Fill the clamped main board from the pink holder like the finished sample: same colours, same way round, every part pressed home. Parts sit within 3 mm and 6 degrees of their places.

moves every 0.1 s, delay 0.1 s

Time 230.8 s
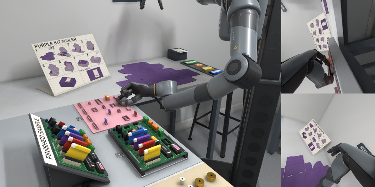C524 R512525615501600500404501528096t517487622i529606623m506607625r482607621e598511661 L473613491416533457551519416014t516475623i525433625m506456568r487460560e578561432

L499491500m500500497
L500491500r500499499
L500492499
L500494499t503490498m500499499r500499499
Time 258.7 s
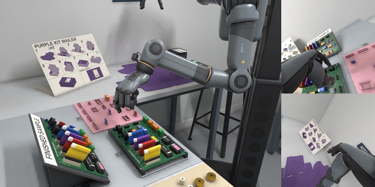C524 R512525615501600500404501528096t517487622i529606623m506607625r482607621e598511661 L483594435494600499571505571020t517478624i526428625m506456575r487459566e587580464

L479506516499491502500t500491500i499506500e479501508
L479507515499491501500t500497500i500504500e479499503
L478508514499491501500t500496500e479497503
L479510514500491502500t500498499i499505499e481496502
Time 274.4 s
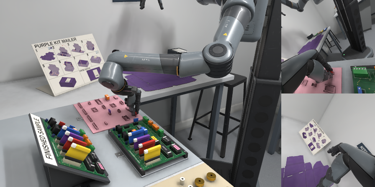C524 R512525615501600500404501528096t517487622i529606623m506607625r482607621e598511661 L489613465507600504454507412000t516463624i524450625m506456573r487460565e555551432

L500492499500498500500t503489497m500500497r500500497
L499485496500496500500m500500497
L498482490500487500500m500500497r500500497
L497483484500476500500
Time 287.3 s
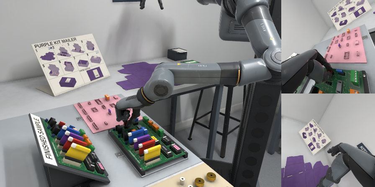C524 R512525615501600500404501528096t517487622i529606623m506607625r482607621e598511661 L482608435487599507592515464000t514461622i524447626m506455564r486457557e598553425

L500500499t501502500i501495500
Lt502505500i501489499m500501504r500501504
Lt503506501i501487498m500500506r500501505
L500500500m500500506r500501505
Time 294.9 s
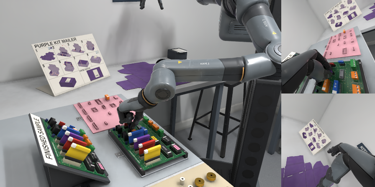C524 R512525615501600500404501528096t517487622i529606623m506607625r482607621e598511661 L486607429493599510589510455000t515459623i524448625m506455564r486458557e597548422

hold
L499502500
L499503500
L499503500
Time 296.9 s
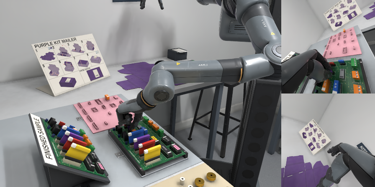C524 R512525615501600500404501528096t517487622i529606623m506607625r482607621e598511661 L485608428493599509589510455000t516459623i524448625m506455564r486458557e596549422

hold
L500504500
L497505499
L497504499
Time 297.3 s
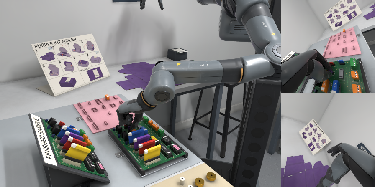C524 R512525615501600500404501528096t517487622i529606623m506607625r482607621e598511661 L485608428493599509589510455000t516459623i524448625m506455564r486458557e596549422

hold
L500503500
L501501500
L501500500
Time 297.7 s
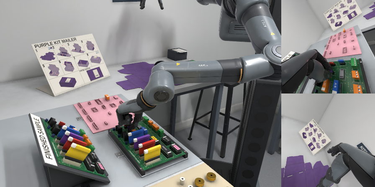C524 R512525615501600500404501528096t517487622i529606623m506607625r482607621e598511661 L485608428493599509589510455000t516460623i524448625m506455564r486458557e596549422

hold
hold
L500499500
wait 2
Lt503491497i499509496
Lt500499500i500501500
Lt500501500i500499500
Lt500501500i500499500
Lt500502499i500498499
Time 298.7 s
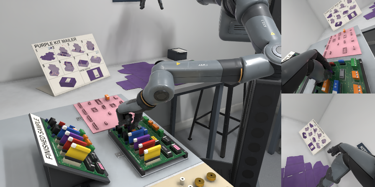C524 R512525615501600500404501528096t517487622i529606623m506607625r482607621e598511661 L485608428494599509589510455000t515461623i524446625m506455564r486458557e596549422

Lt501502500i500498500
Lt501507500i500493500m500501504r500501504
Lt502507500m500500506r500501505
Lt501508500m500500506r500501505
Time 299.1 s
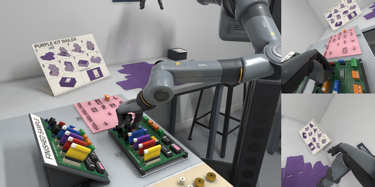C524 R512525615501600500404501528096t517487622i529606623m506607625r482607621e598511661 L485608428494599509589510455000t516464623i525442625m506456565r487458559e596549422

L501501500t500507501m500500506r500501505
L501496500m500500505r500501505
L501486500m500501504
L501479503t500500501
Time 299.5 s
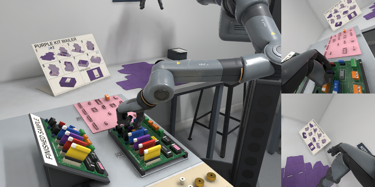C524 R512525615501600500404501528096t517487622i529606623m506607625r482607621e598511661 L485607429494599509589510455008t517472624i525438625m506456573r487460565e596548422

L502480508t500498500r500500501
L502487511t500497500m500500501
L502495508t500497499
L501501505
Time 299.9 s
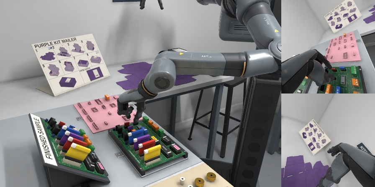C524 R512525615501600500404501528096t517487622i529606623m506607625r482607621e598511661 L486600432494599509589510455006t517470624i525438625m506457575r487460567e598546421

L501503502
hold
hold
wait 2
Lt504498501i500496501m500500501
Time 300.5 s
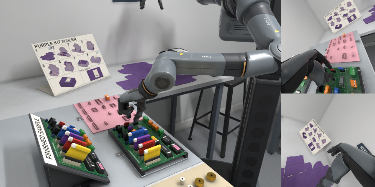C524 R512525615501600500404501528096t517487622i529606623m506607625r482607621e598511661 L487600433494599509589510455005t517468623i525438625m506456575r487460567e599546421

Lt526488498i502474501m500500515r500501507
Lt545470486i505447492m500471544r500491533
Lt546454469i507434479m500419543r497450552
Lt523446458i506447474m500399514r492407531
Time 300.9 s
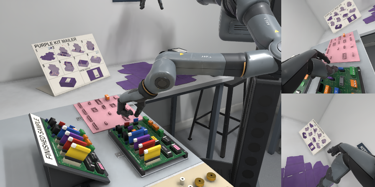C524 R512525615501600500404501528096t517487622i529606623m506607625r482607621e598511661 L487600433494599509589510455011t553452618i528402624m506447607r487459587e599546421

Lt497455463i503470479m500422487r491405497
Li501488488
Lt490489493i500499499m500492494
Lt497506505i497522518m500520512r500504503
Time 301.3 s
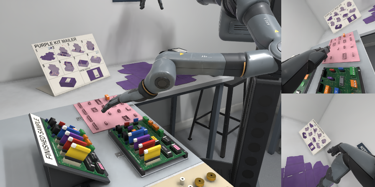C524 R512525615501600500404501528096t517487622i529606623m506607625r482607621e598511661 L487600433494599509589510455027t561400576i533360599m506354607r478359600e599546421

Lt494521512i494556529m500566515r505548521
Lt483535511i492581522m500595484r508590503
Lt471544502i493571507m500578457r507590465
Lt471538495m500539455r504555452
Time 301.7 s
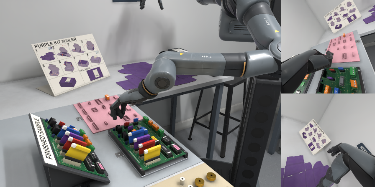C524 R512525615501600500404501528096t517487622i529606623m506607625r482607621e598511661 L487600433494599509589510455000t550423587i526424629m506436612r485427615e599546421

Lt480525494m500509476
Lt489512495i500502499m500501492
Li501492502m500500497r500501494
L500499502500503502500t491504494i501489504r500500495
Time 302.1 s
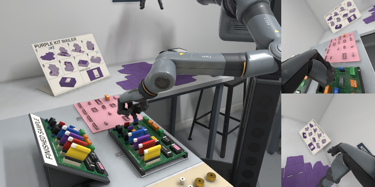C524 R512525615501600500404501528096t517487622i529606623m506607625r482607621e598511661 L487600433494599509589510455000t535452587i523464619m506456576r487460571e599546421

L501497504501508505500t492505495i501485506
L503497506504515508500i501486507
L505499509506522510500t492505494
L505501511508526512500t493506495i501485507
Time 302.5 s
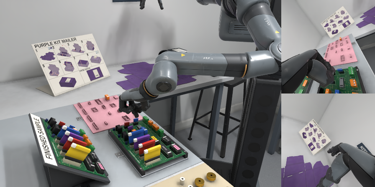C524 R512525615501600500404501528096t517487622i529606623m506607625r482607621e598511661 L487599435487598514579519442000t535452587i522468616m506456575r487460567e599547421

L505503511510528512500t493506494i502481509
L503504509510524510500t493507495i501484508
L502505506507517507500t494507494i502480510
L502505503504509503500t494507495i501484508
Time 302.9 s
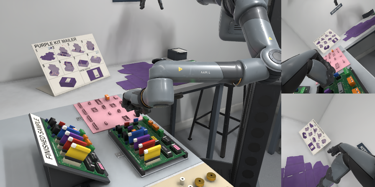C524 R512525615501600500404501528096t517487622i529606623m506607625r482607621e598511661 L489600439479592532550538422000t535453586i522469615m506456575r487460567e593553425

L502505501502504501500t494508495i502480509
L501504500i501485507
Lt495508495i502479509
L500501499500500499500i501483508
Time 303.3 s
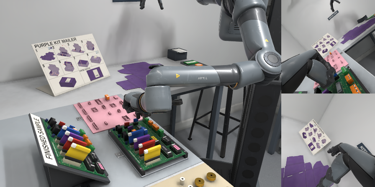C524 R512525615501600500404501528096t517487622i529606623m506607625r482607621e598511661 L489602440479591535544541420000t535454586i522470614m506456575r487460567e590555426

Li502478510
Lt497502497i501491504
Lt497500498i500494503
Li500501500
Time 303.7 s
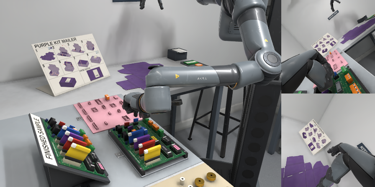C524 R512525615501600500404501528096t517487622i529606623m506607625r482607621e598511661 L489602439480591536544541420000t530459582i524449625m506456575r487460567e590555426

Lt497499498i500501500
Lt497499498i500503499
Lt498498499
Lt498498499i500503499
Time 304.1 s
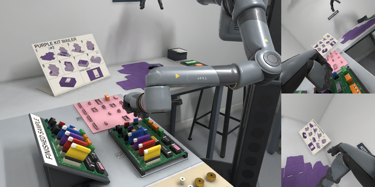C524 R512525615501600500404501528096t517487622i529606623m506607625r482607621e598511661 L489602439480591536544541420000t526459581i524450625m506456575r487460567e590555426

hold
Li500502499
hold
Li500501500
Lt499499500
hold
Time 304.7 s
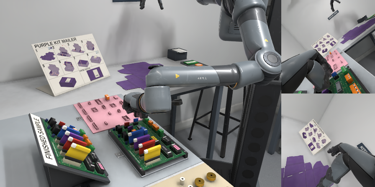C524 R512525615501600500404501528096t517487622i529606623m506607625r482607621e598511661 L489602439480591536544541420000t525457581i524452624m506456575r487460567e590555426

hold
L500502501
L500503501500500499500
L500504501
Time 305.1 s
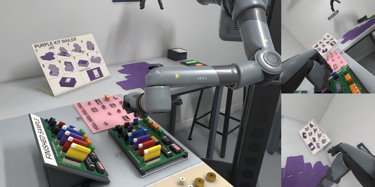C524 R512525615501600500404501528096t517487622i529606623m506607625r482607621e598511661 L489603440480591536544541420000t524456581i524452624m506456575r487460567e590555426

L500504500
L500505500
L500505500
L500506500
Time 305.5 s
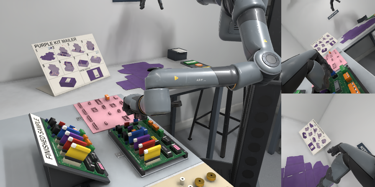C524 R512525615501600500404501528096t517487622i529606623m506607625r482607621e598511661 L489604440481591536545541420000t524456581i524452624m506456575r487460567e589556426

L501507499
L501509499
L500511498i500503499
L500513498
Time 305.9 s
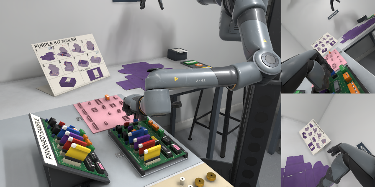C524 R512525615501600500404501528096t517487622i529606623m506607625r482607621e598511661 L489605440480591536545541420000t524456581i524450625m506456575r487460567e589556427

L501514498i500505498
L502514498i499506498
hold
Li499508497
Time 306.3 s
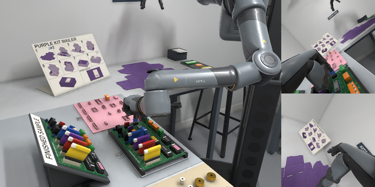C524 R512525615501600500404501528096t517487622i529606623m506607625r482607621e598511661 L489605440480591536544541420000t524456581i524448625m506456575r487460567e588556427

L503512498i499508497
L502508498i499509497
L501504498i499508497
L501500498i499509497
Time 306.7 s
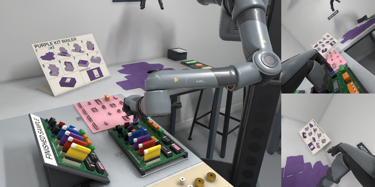C524 R512526615501600500404501528096t517487622i529606623m506607625r482607621e598511661 L489605440480591536544541421000t524456581i524447626m506456575r487460567e589556427

L501497498i499511496
L501495498
L500494499
L500495500i500501499
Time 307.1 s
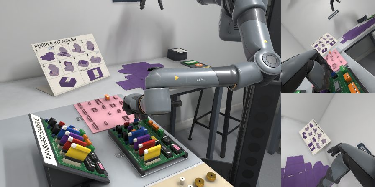C524 R512525615501600500404501528096t517487622i529606623m506607625r482607621e598511661 L489604440481591536545540420000t523457581i523455623m506456575r487460567e590556426

Li500499501
L500499501i500497501
Li500498501
hold
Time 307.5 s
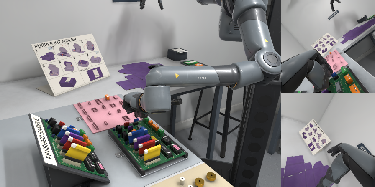C524 R512525615501600500404501528096t517487622i529606623m506607625r482607621e598511661 L489602440481591535545540420000t524456581i523455623m506456575r487460567e590555426

Li500499500
L500500499i500501500
L500502499i500499500
L500503500i500501500
L500504501i500499500
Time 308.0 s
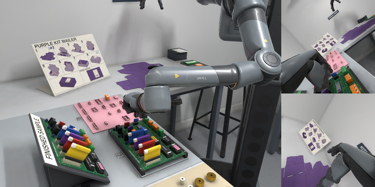C524 R512525615501600500404501528096t517487622i529606623m506607625r482607621e598511661 L489603440481591536545540420000t524456581i523454623m506456575r487460567e590555426

L500505500i500500501
L500505500
L500506501
L501507501i500499501
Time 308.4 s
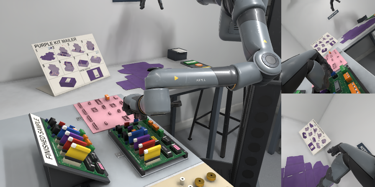C524 R512525615501600500404501528096t517487622i529606623m506607625r482607621e598511661 L489604440481591536545541420000t524456581i523453623m506456575r487460567e589556427

L501508500i500497501
L501510499i500497501
L501512499
L502513499i500505499
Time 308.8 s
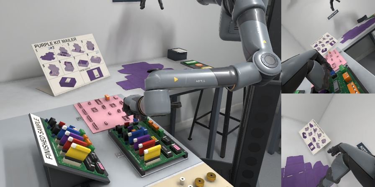C524 R512525615501600500404501528096t517487622i529606623m506607625r482607621e598511661 L489605440480591536545541420000t524456581i524446626m506456575r487460567e589556427

L502513499
L501512498i499510497
Li500503499
L499501498i500504499
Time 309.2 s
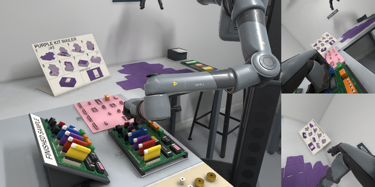C524 R512525615501600500404501528096t517487622i529606623m506607625r482607621e598511661 L489609440481591536545541420000t524456581i524449625m506456575r487460567e588557428

hold
L500496498
L500492499i499507497
L500489499
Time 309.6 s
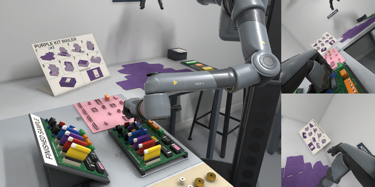C524 R512525615501600500404501528096t517487622i529606623m506607625r482607621e598511661 L489608440481592535545540420000t524456581i524452624m506456575r487460567e588557428

L500488500i500501500e502493495
L501489501i500499501
L501492501
L500495500
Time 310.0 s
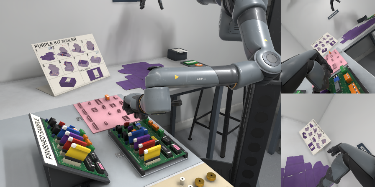C524 R512525615501600500404501528096t517487622i529606623m506607625r482607621e598511661 L489604440481592535545540420000t523457581i523453624m506456575r487460567e590555426

hold
hold
hold
L500499500
hold
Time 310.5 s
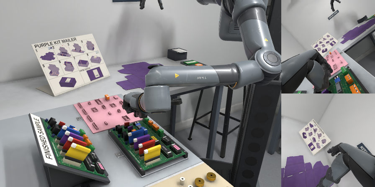C524 R512525615501600500404501528096t517487622i529606623m506607625r482607621e598511661 L489602440481591535545540420000t524456581i523453624m506456575r487460567e590555426

hold
hold
L500502500
L500503500
L500504500
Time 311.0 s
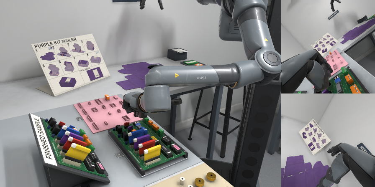C524 R512525615501600500404501528096t517487622i529606623m506607625r482607621e598511661 L489602440481591536545540420000t524456581i523453624m506456575r487460567e590555426

L500504500
L500505500
L500506500
L500507499
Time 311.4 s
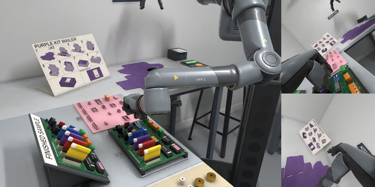C524 R512525615501600500404501528096t517487622i529606623m506607625r482607621e598511661 L489604440481591536545540420000t524456581i523453624m506456575r487460567e589555426

L501507499
L501507500
L500507500
L500507499
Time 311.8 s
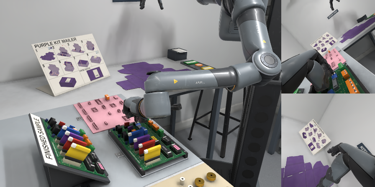C524 R512525615501600500404501528096t517487622i529606623m506607625r482607621e598511661 L489607439481591536545540420000t524456581i523453624m506456575r487460567e589556427

L500506499i500502500
L501505499i500502500
L502504499i500502499
hold
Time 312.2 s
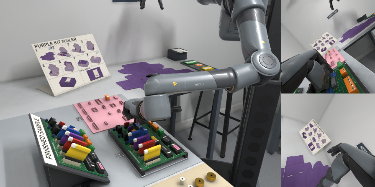C524 R512525615501600500404501528096t517487622i529606623m506607625r482607621e598511661 L489609439480591536545541420000t524456581i524452624m506456575r487460567e588557427

L502503499
L501498500i500499500
L499492501
L498488501i500499501
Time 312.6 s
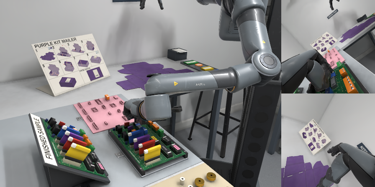C524 R512526615501600500404501528096t517487622i529606623m506607625r482607621e598511661 L489608439481591536545541420000t524456581i524451624m506456575r487460567e589557427

L499487501i500502500
L500489501
L500492500i500503499
L500495499
